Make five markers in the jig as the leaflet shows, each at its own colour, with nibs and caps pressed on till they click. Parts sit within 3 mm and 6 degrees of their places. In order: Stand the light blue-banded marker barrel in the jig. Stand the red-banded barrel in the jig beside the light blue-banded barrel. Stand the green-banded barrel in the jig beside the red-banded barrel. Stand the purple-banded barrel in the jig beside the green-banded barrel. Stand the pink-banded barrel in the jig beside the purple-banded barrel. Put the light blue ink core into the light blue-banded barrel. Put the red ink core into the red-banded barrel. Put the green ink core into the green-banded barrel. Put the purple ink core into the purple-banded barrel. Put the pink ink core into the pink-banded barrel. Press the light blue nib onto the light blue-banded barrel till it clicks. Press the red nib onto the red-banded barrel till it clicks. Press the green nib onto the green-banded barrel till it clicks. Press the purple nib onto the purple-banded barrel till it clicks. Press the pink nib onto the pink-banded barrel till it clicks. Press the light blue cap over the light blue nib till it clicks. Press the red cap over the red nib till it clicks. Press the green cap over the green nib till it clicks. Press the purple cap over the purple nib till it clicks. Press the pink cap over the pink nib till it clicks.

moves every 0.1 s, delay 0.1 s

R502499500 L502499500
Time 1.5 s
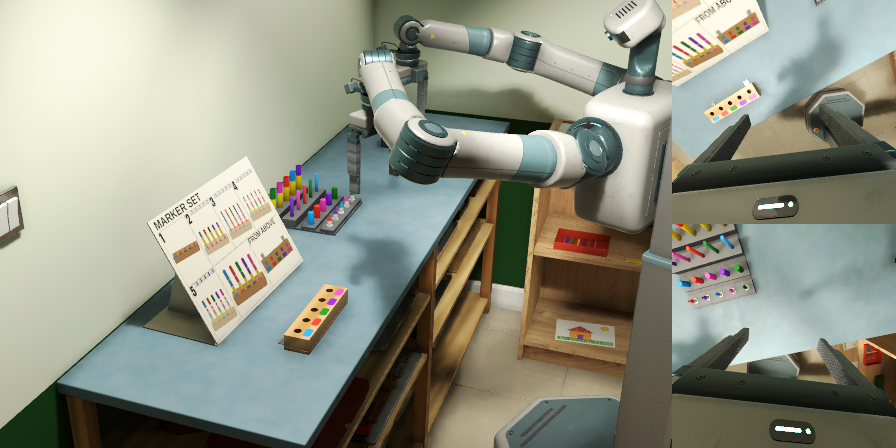C525 R547701843500600500567500574128e631650851 L520690710500600500567500574128e539640629

B501501503
B502505511
B504510523
B506515534
B507519545
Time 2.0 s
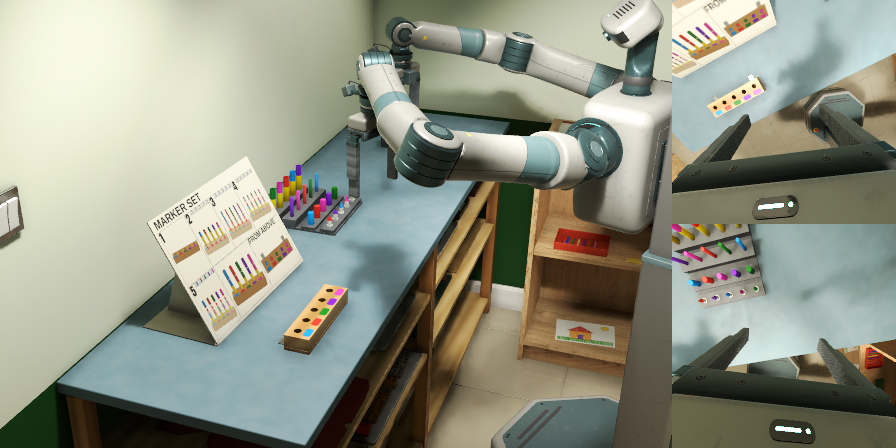C525 R536701833500600500562500578128e618650846 L518690699500600500562500578128e542640618

B508523554
B509526562
B511529568
B511531573
B511533576
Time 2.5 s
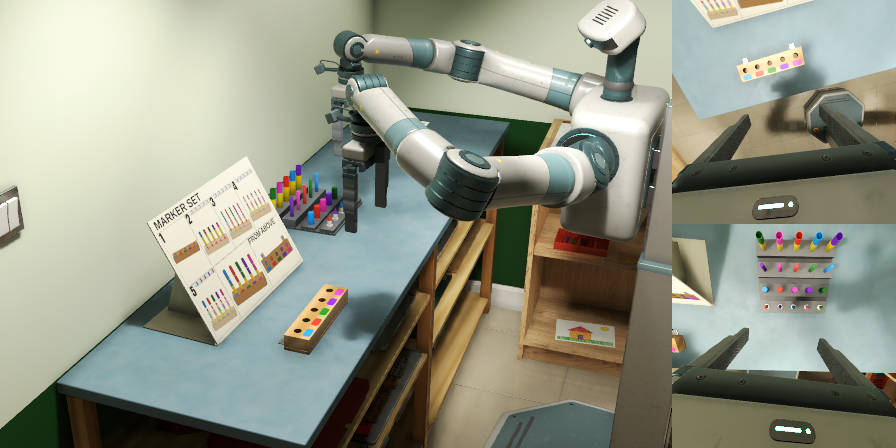C525 R504701793500600500544500590128e586650827 L514690658500600500544500590128e552640589

B511533578
B512533577
B511532575
B510530571
B510527565
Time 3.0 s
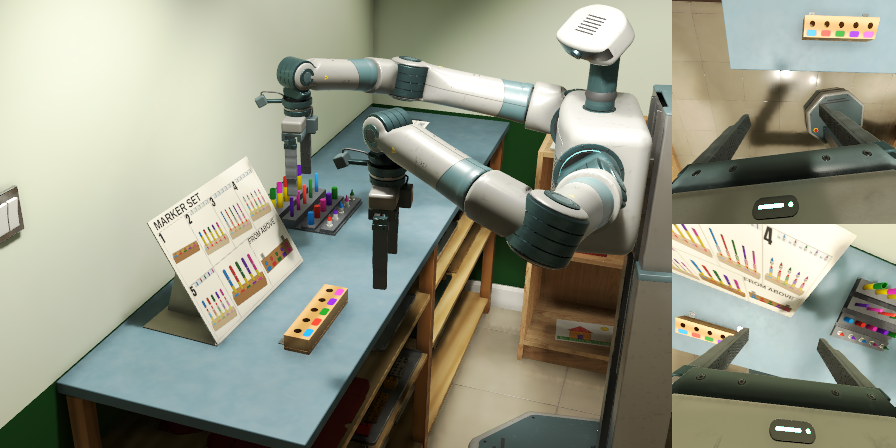C525 R474701729501600500517500599128e544650785 L523690603500600500517500599128e579640548

B509524557
L501498502 B508521549
B506517539
B505512528
B503507517
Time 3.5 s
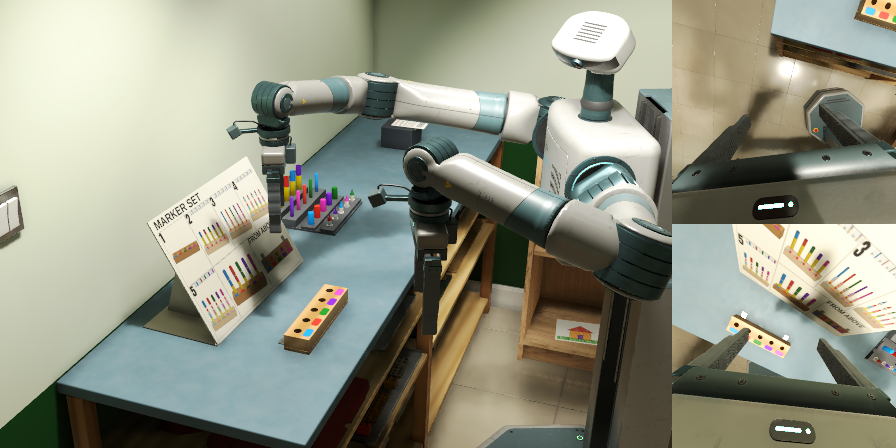C525 R466701684500600501498499600128e522650750 L537690569500600501498499600128e605640525

hold
hold
R502500510500501500494 B500500500
R502501518500502500484
R502503534500503500500
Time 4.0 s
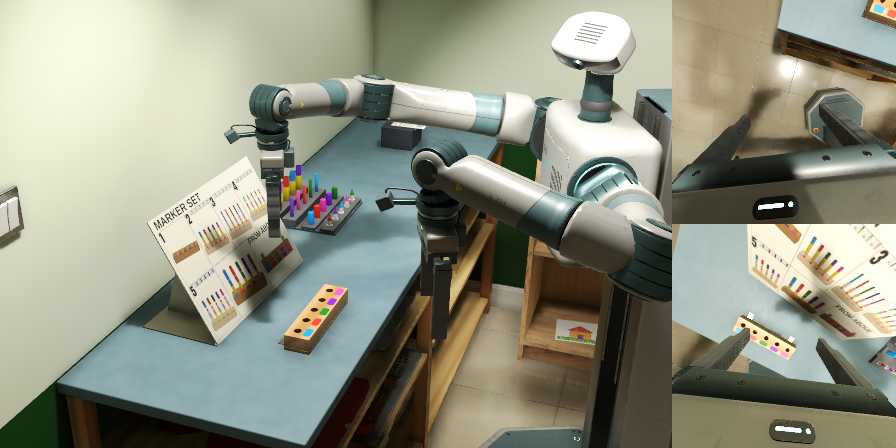C525 R465701682500600501497499600112e519650746 L539690566500600500496500600128e609640521

R502504551500504500487
R502505564500505500500
R502506570500506500486
R503506570500506500500
R503506570500506500486
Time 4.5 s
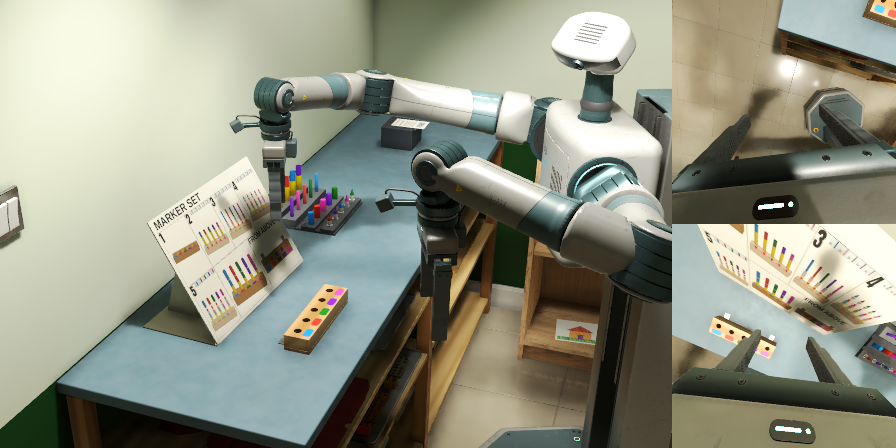C525 R465703705500600501503499600085e521652764 L539690566500600500496500600128e609640521

R503506569500506499500
R502506570500506499486
R502506570500506499500
R503506571500507500487
R503506570500507500500
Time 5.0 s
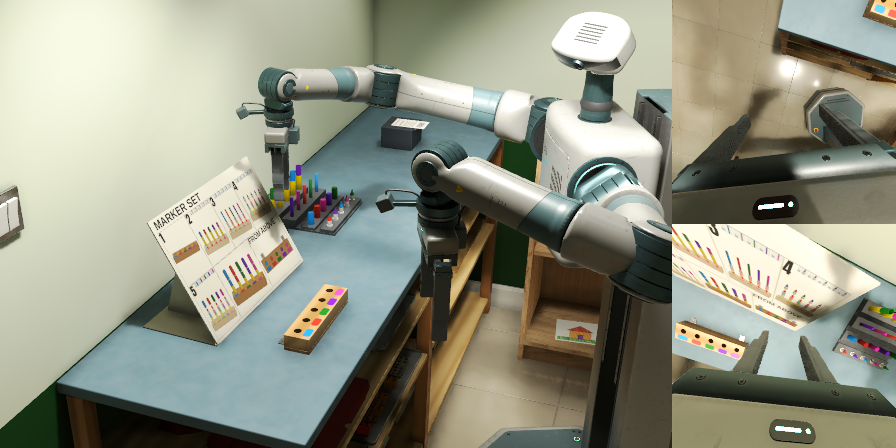C525 R466706738500600500513500599044e530656791 L539690566500600500496500600128e610640521

R503506570500507500491
R502506570500507500500
R502506571500507500493
R502506570500507500500
R503506570500507500500
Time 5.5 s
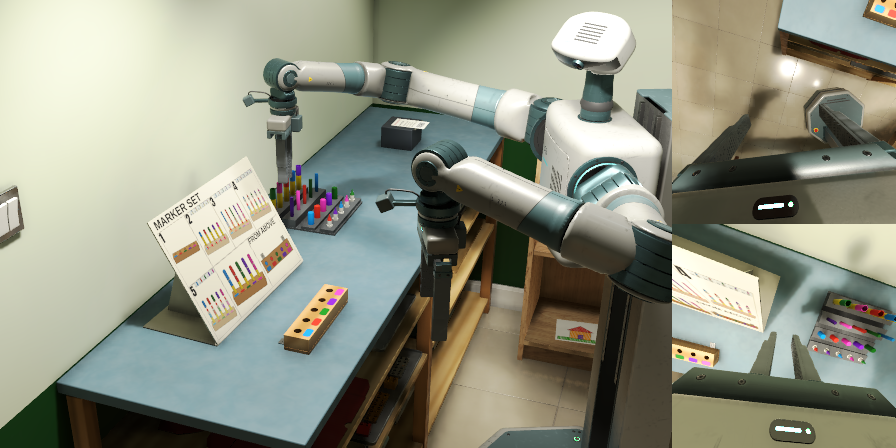C525 R466709768500600500524500597028e540659808 L539690566500600500496500600128e609640521

R503507570501507500500
R503507570501507500500
R502507570501507500500
R502506570500507501500
R502506569500506501500
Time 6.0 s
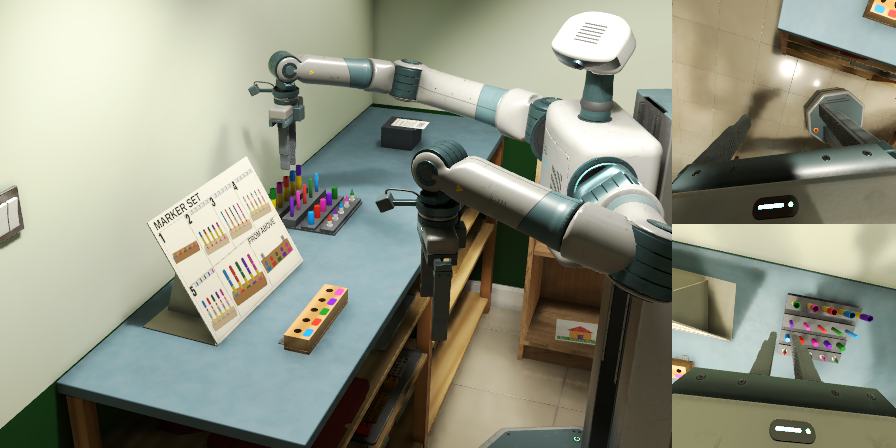C525 R466712795500600500533500594028e547660816 L539690566500600500496500600128e609640521

R503507569500506501500
R503509569501506500500
R502512567501506500500
R502515560501506500500
R502518550501506501500
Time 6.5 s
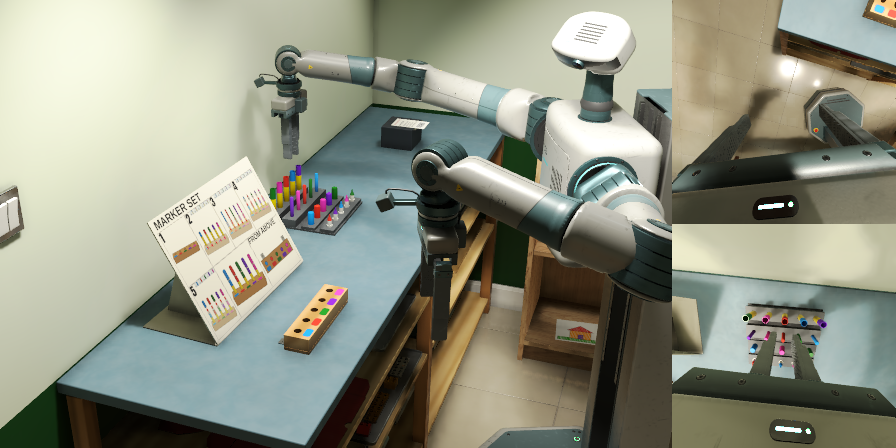C525 R466717825500600499541501591028e551661820 L539690566500600500496500600128e609640521

R502518533501506501500
R501516517501505500500
R501510506501503500500
hold
hold
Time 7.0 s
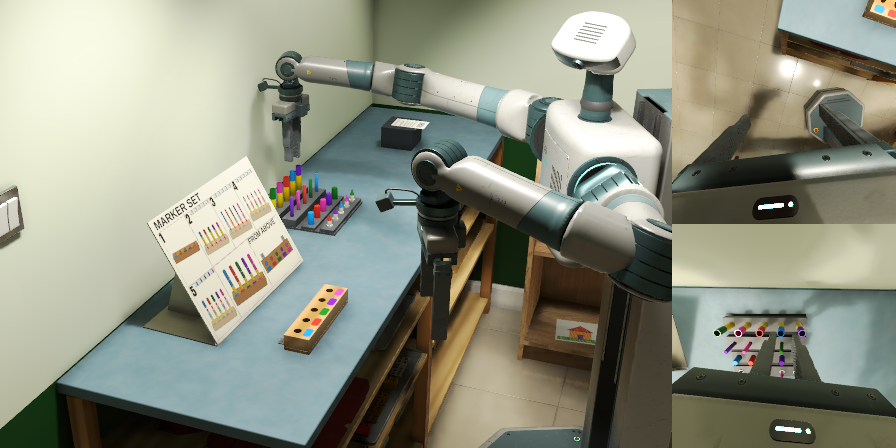C525 R467724836500600499548500588028e550664819 L539690566500600500496500600128e609640521

hold
hold
hold
R501498499
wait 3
R501504496
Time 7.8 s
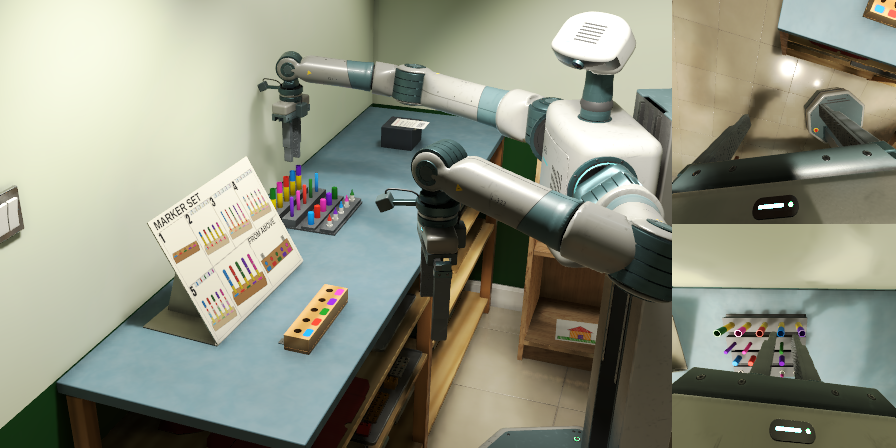C525 R467724836500600500548500588028e550664820 L539690566500600500496500600128e609640521

R501511494
R501525494
R501535496
R501535498
R501527499
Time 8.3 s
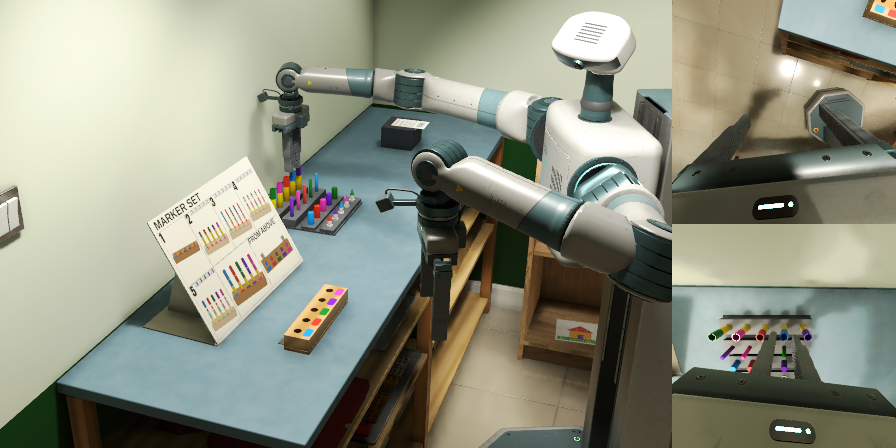C525 R466733834500600500548500588028e550667820 L539690566500600500496500600128e609640521

R501515500
hold
hold
R501499500500500500472
hold
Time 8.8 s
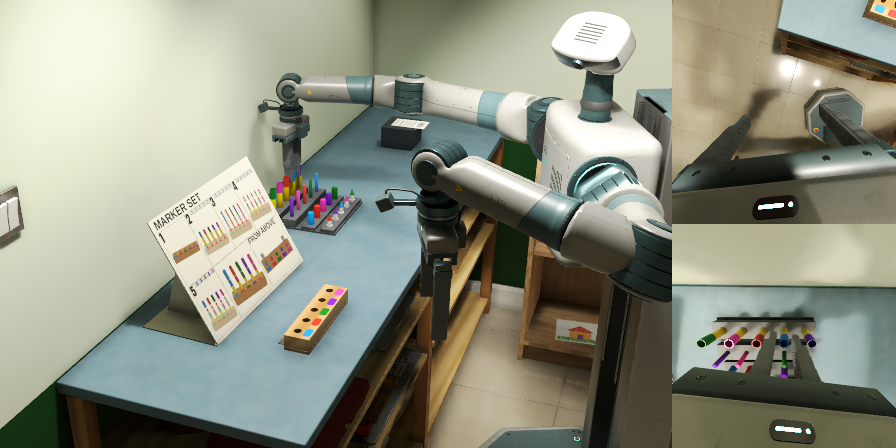C525 R466738834500600500548500588028e551671820 L539690566500600500496500600128e609640521

hold
hold
R501497499
R501491499
R502481500
R502464499
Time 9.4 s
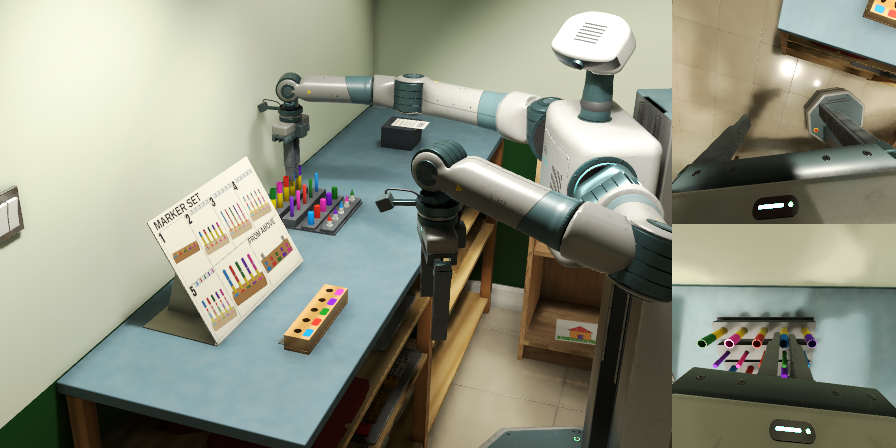C525 R466738834500600500548500588015e550671820 L539690566500600500496500600128e609640521

R502449496
R504440489
R506438480e501471499
R509445467e505475502
R511456454
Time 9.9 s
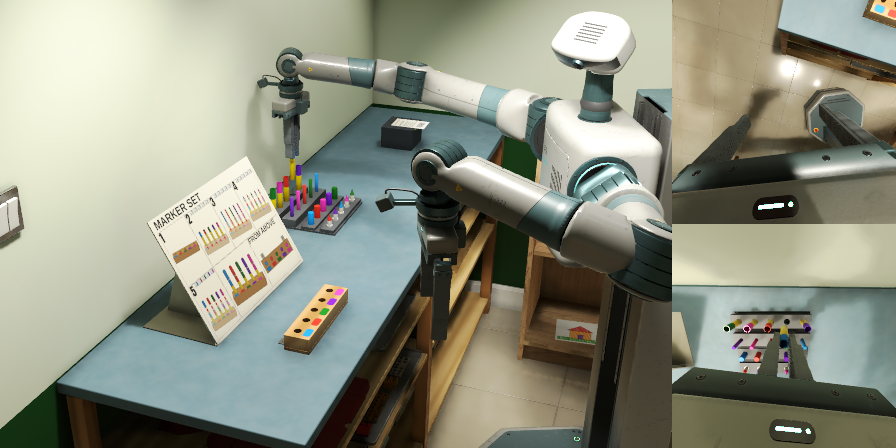C525 R467717831500600500548500588015e551661821 L539690566500600500496500600128e609640521

R513472444
R514485437
R514495433
R512501431
R510504430
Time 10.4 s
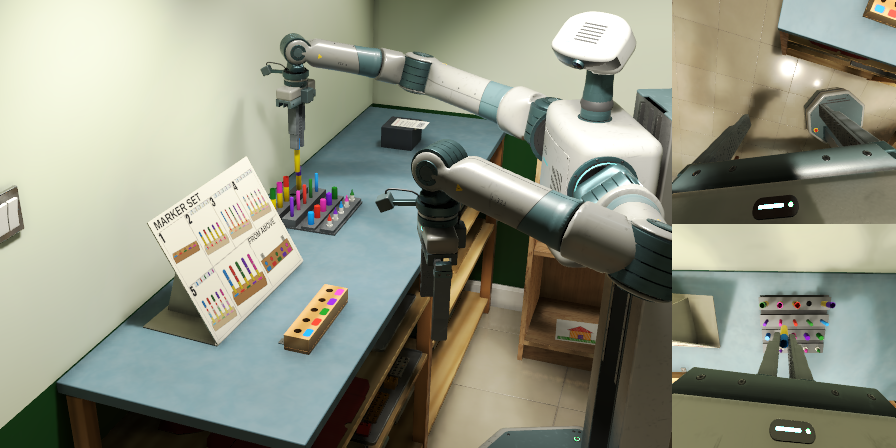C525 R472705808500600501548499588015e554657823 L539690566500600500496500600128e609640521

R508505430
R506506430
R505506430e479501479
R504505431
R504504432
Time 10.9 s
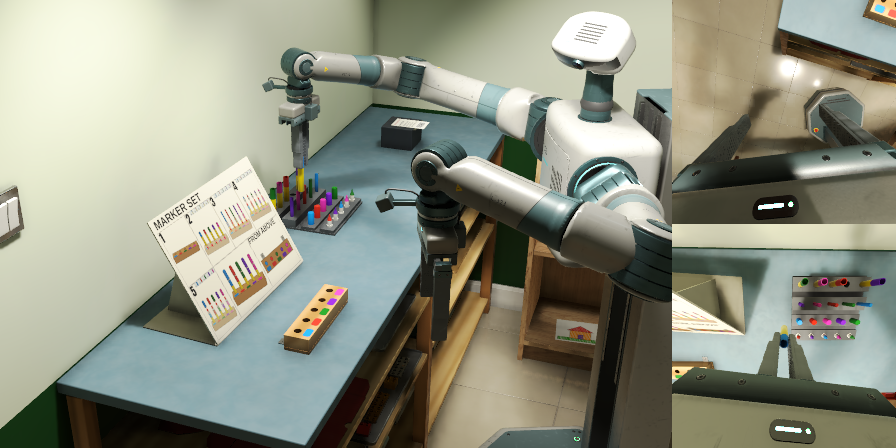C525 R475707778500600500548500588015e548659817 L539690566500600500496500600128e609640521

R504504431
R503505431
R503505431
R503505432
R502504432
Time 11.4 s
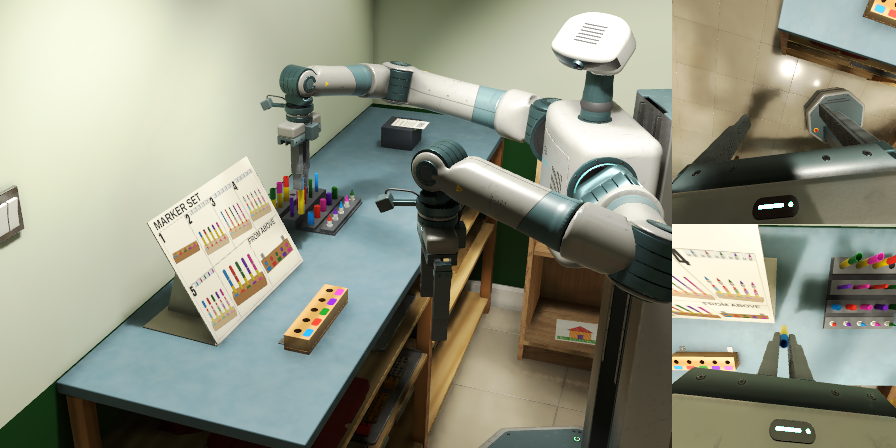C525 R476710745500600500548500588015e535659801 L539690566500600500496500600128e609640521

R502504432
R502505432e476498454
R502505432
R502504433
R502504432
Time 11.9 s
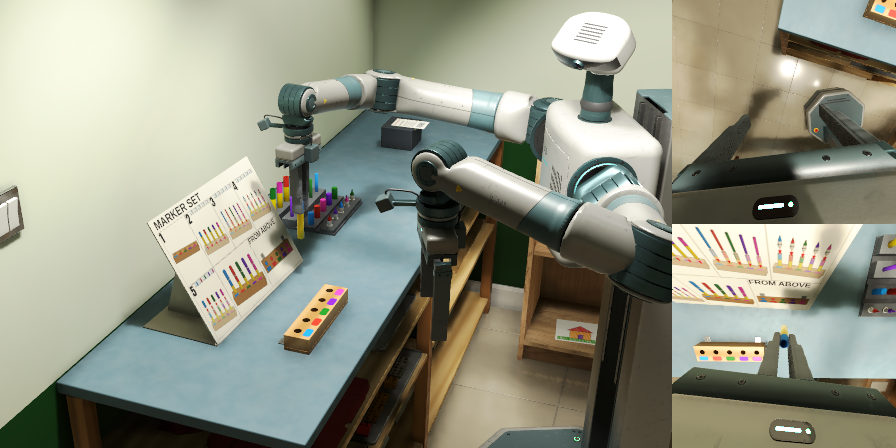C525 R477712718501600500548500588015e527658785 L539690566500600500496500600128e609640521

R502504433
R501505432
R501505433
R501505433
R502505433
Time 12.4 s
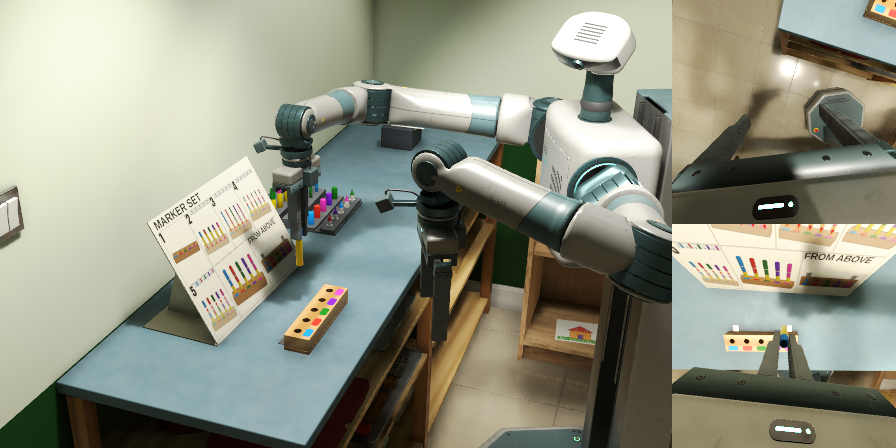C525 R477715685501600500548499588015e519659756 L539690566500600500496500600128e609640521

R502507433
R501511433
R501515436
R501521445
R501525458
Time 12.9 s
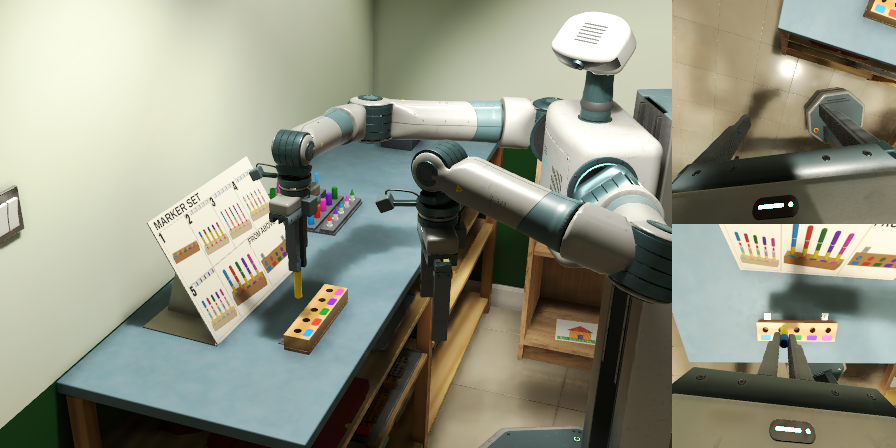C525 R478720656501600500548499588015e519661728 L539690566500600500496500600128e609640521

R501524475
R501519489
R500511497
hold
hold
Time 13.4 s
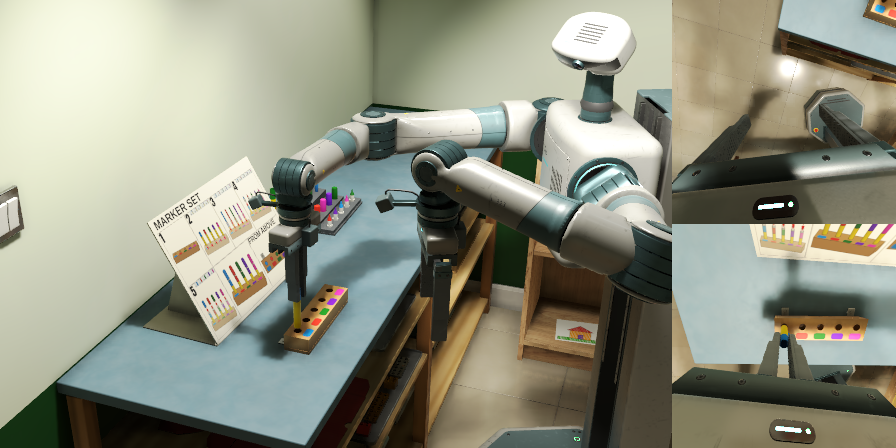C525 R478728647500600500548500588015e520665721 L539690566500600500496500600128e609639521

R502499501
hold
hold
R501501502
R501503502
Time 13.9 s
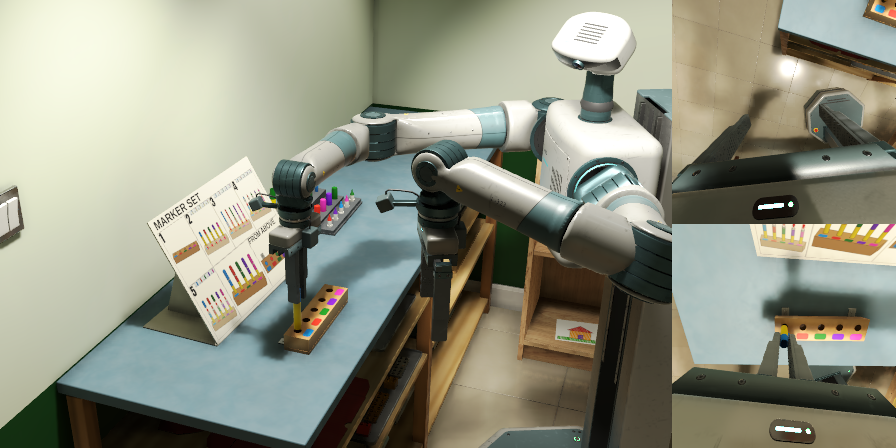C525 R478729647500600500548500588015e520665721 L539690566500600500496500600128e609640521

R501506501
R502507501
R502512501
R501516501
R501518501
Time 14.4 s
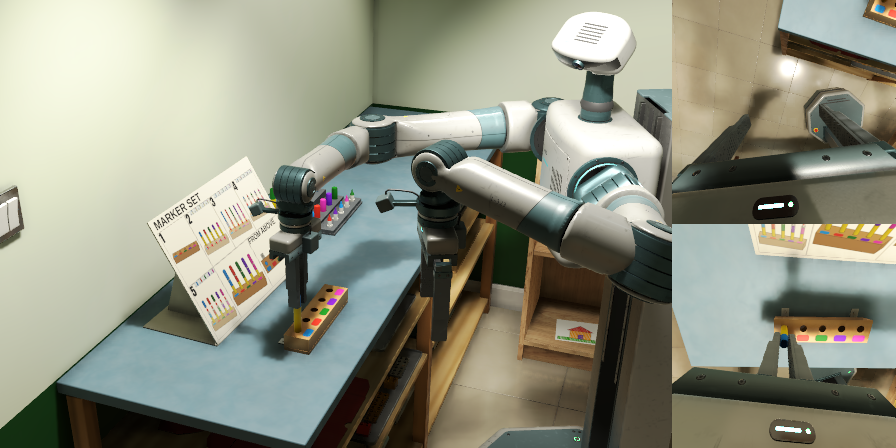C525 R478733647500600500548500588015e520668721 L539690566500600500496500600128e609640521

R501516501
R501510501
hold
hold
R502499501
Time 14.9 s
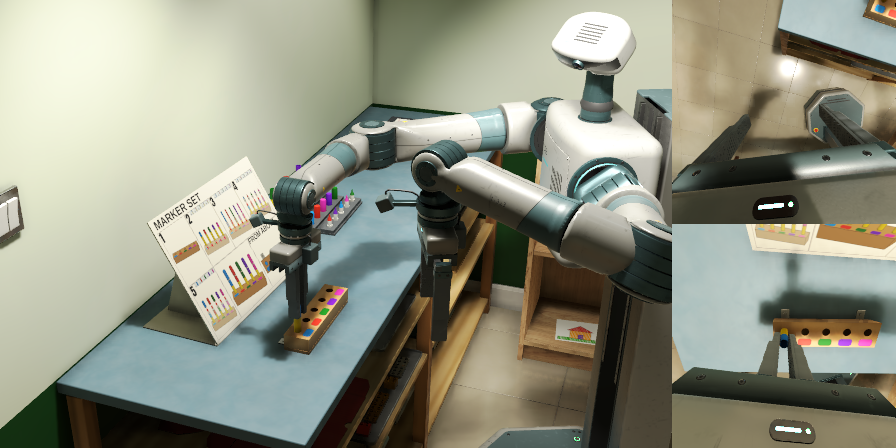C525 R478738647500600500548500588015e520670721 L539690566500600500496500600128e609640521

hold
hold
R501499501500500500513
hold
hold
hold
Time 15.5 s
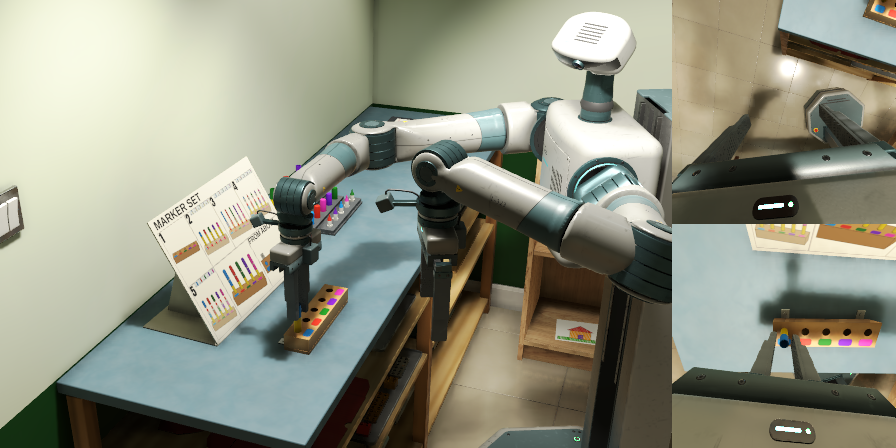C525 R478738647500600500548500588028e520670721 L539690566500600500496500600128e609640521

R501495501
R501487501
R501472504
R502457510
R502449523
R501450538
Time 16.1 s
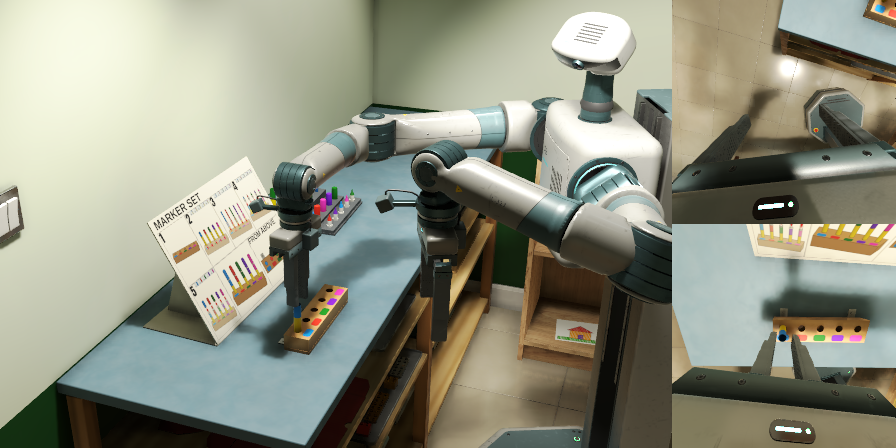C525 R478728648500600500548500588028e520666723 L539690566500600500496500600128e609640521

R501460552
R501472562
R502483568
R502492570500499500500
R502497571
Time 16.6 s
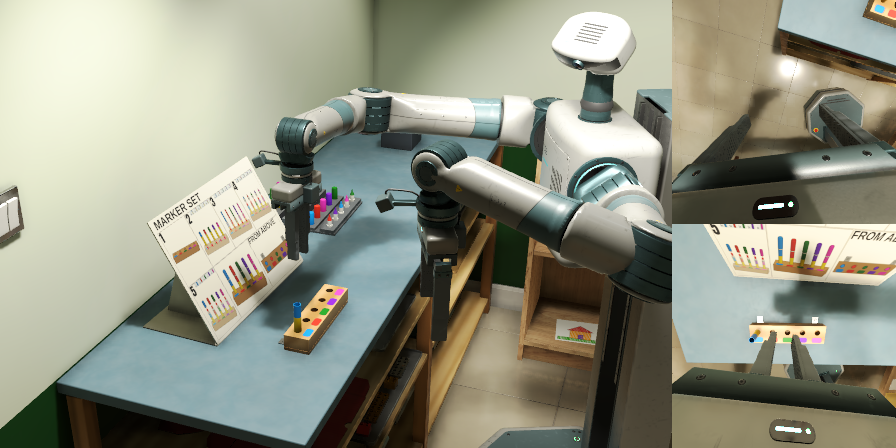C525 R478714672499600499548501588028e518657744 L539690566500600500496500600128e609640521

R501500571
R501502571501499499500
R500502571
R500502571500499499500
R499502572500499499500
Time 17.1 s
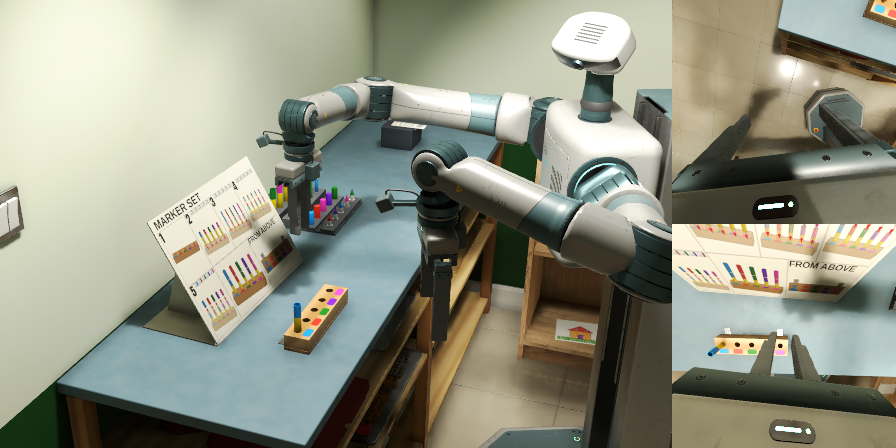C525 R477714702499600500546501589028e522659772 L539690566500600500496500600128e609640521

R498502572
R497502571501499500500
R496501571501499500500
R496501570
R496501571500499500500
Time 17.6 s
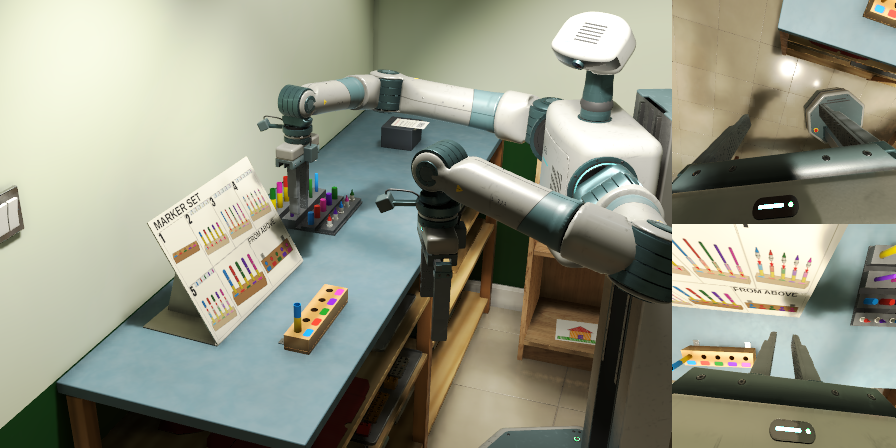C525 R475715736500600500545500589028e533661798 L539690566500600500496500600128e609640521

R495502571500499500500
R494502571500499500500
R493502570
R493502570501499500500
R492502570
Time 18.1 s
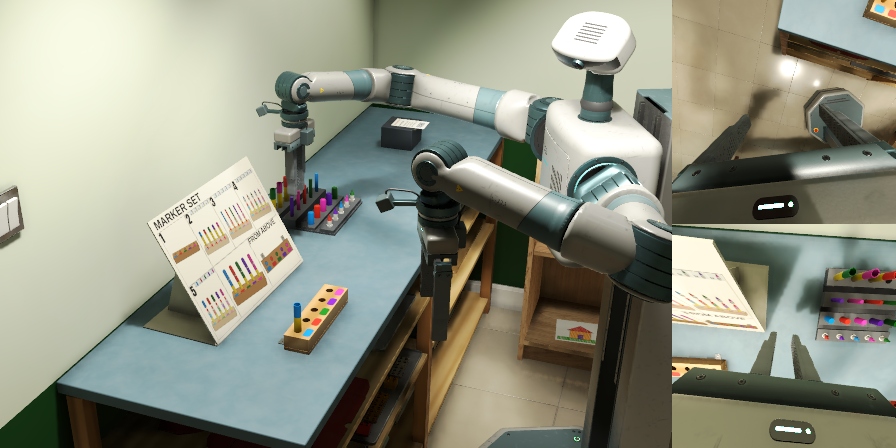C525 R472716763500600499544501590028e541662810 L539690566500600500496500600128e609640521

R492502570501499500500
R491502570500499500500
R490502570
R490503570501499501500
R490506569501499501500
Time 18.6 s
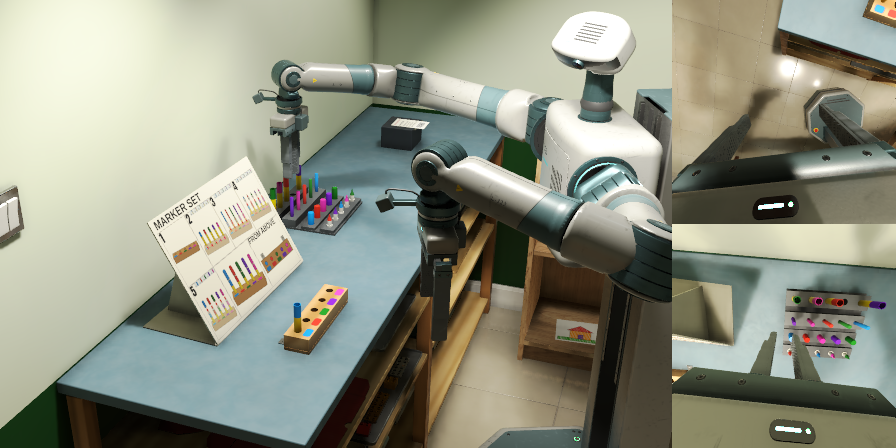C525 R468718794501600499542501591028e548663818 L539690566500600500496500600128e609640521

R490510568
R491515563
R492522552
R495524537501499501500
R498523520
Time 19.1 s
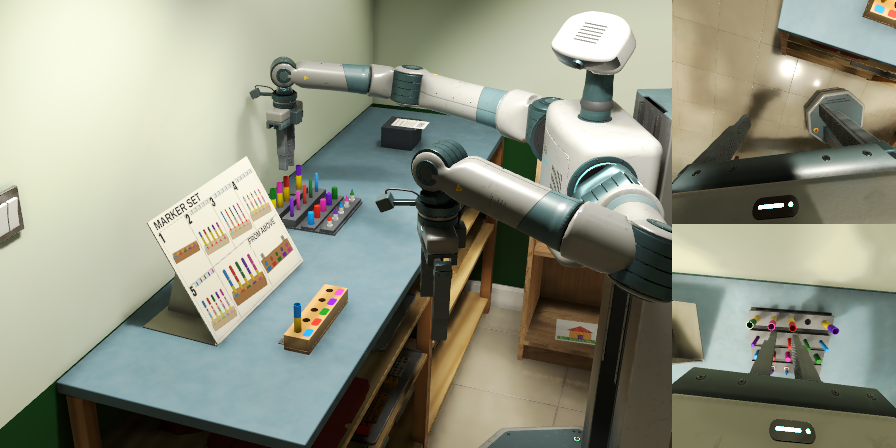C525 R463725822500600499541501591028e548665817 L539690566500600500496500600128e609640521

R499516508
hold
hold
hold
hold
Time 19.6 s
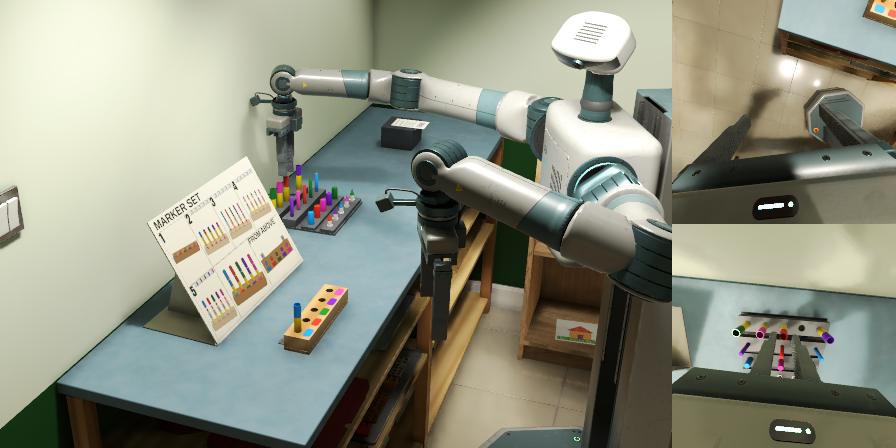C525 R462730824500600499541501591028e548667817 L539690566500600500496500600128e609640521

R501506500
R501512500
R501518500
R501519500
R501516500
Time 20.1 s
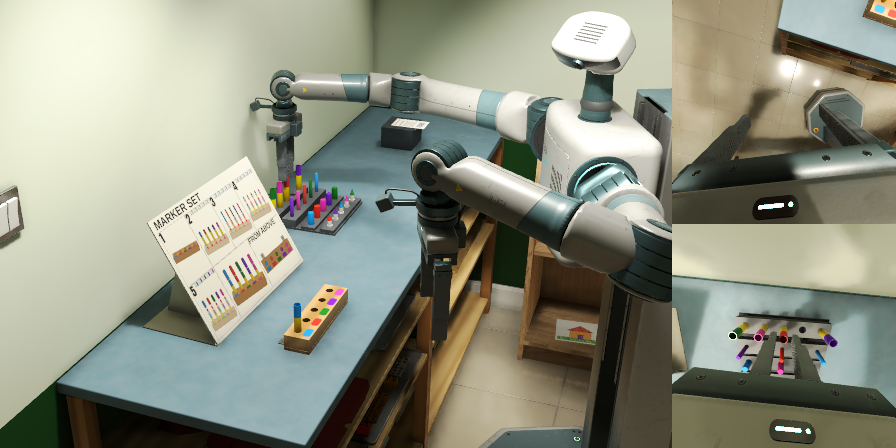C525 R462734824500600500541500591028e548669817 L539690566500600500496500600128e609640521

R501511500
R501505499
hold
hold
R501499500500500500472
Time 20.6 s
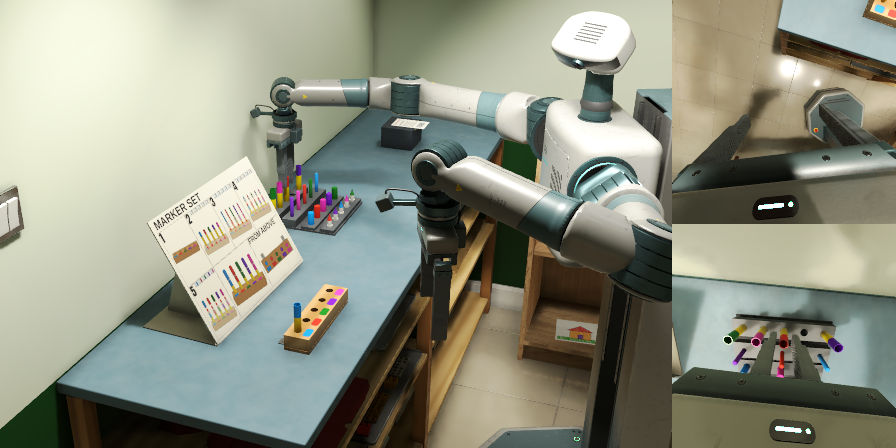C525 R462738824500600500541500591028e548671817 L539690566500600500496500600128e609640521

hold
hold
hold
R501498500
R501491500
R502481500
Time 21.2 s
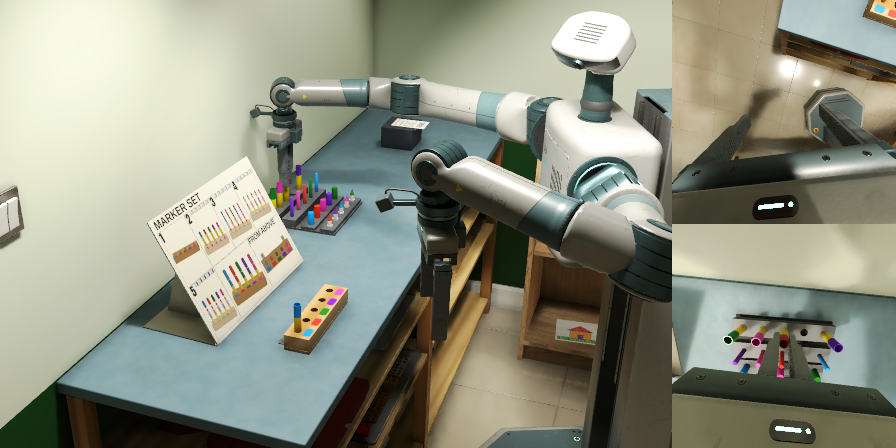C525 R462738824500600500541500591015e548671817 L539690566500600500496500600128e609640521

R502464499
R503449497
R504439490
R507437481e499468498
R511445467e503474501
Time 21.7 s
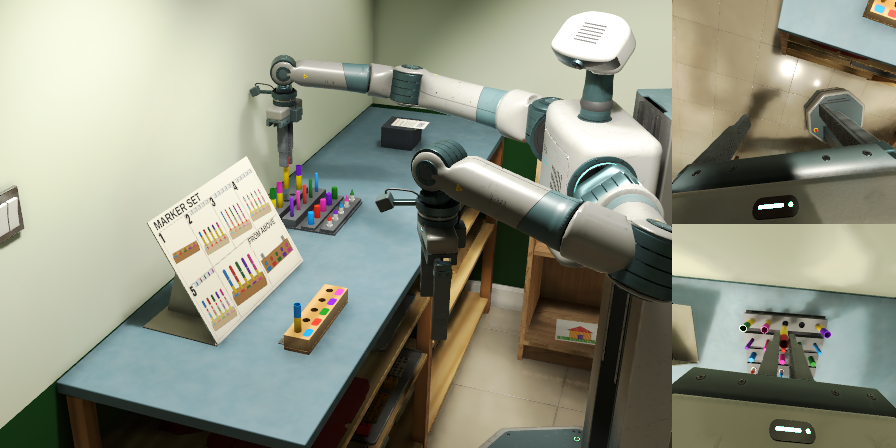C525 R463720822499600500541501591015e548664817 L539690566500600500496500600128e609640521

R515457455
R518474444
R519489437
R517499433
R515505431
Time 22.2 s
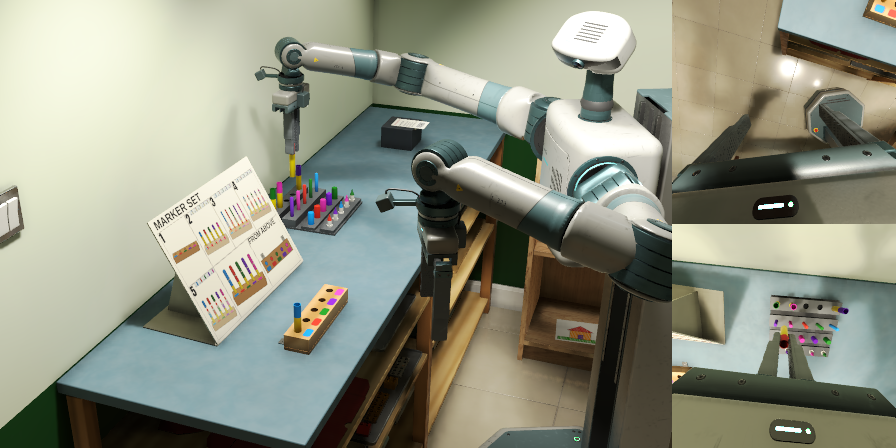C525 R469706801499600501541500591015e551657820 L539690566500600500496500600128e609640521

R513507431
R511508430
R510508430
R508507430
R508507431e478500474
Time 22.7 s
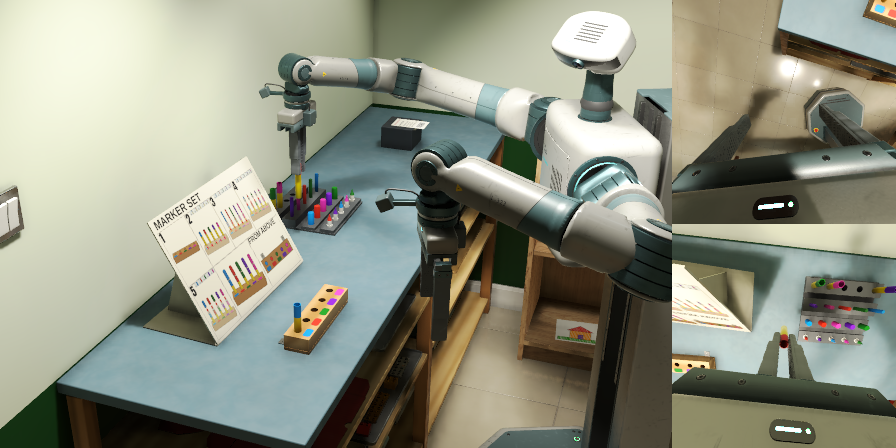C525 R474709768500600500541500591015e544659813 L539690566500600500496500600128e609640521

R507507431
R507507431
R506506431
R506506431
R506506431
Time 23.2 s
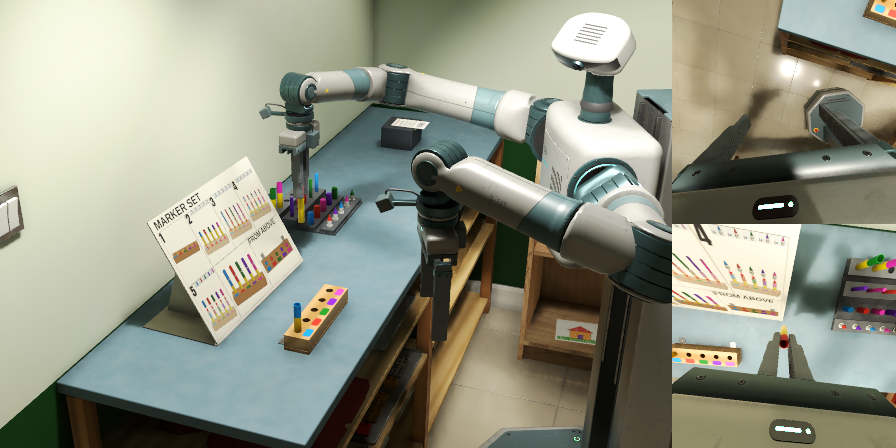C525 R477712740500600500541500591015e536659803 L539690566500600500496500600128e609640521

R506507431
R505507432
R505507432
R505506432
R505506432
